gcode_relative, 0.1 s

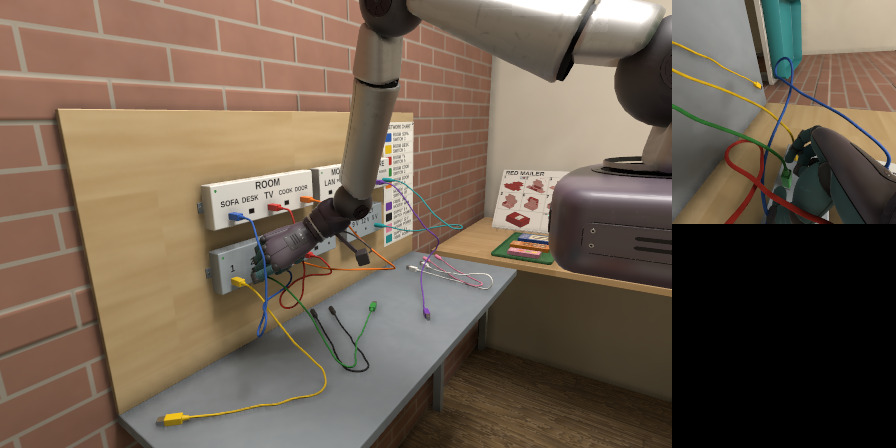R 664 78 988, 74 0 -67, -1 100 -1, 20, tips 16 20 106, 17 68 107, 6 43 74, -10 40 63, -22 39 57. Base. Camera 80 569 1278, 61 -76 -24, -78 -62 -4

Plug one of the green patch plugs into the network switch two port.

G91 G1 X0.0 Y0.0 Z0.0 A0.0 B0.0 C0.0 S14.5
M100 (thumb) 0.4 1.8 0.9
